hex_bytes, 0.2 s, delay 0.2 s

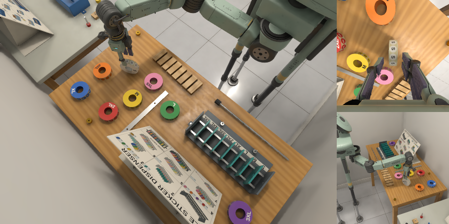R -216 782 547, 1 100 0, 23 0 97, 46. Base. Camera 904, -3 94 34, 100 3 0

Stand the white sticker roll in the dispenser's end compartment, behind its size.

7FC8008C68008008009CE800800800
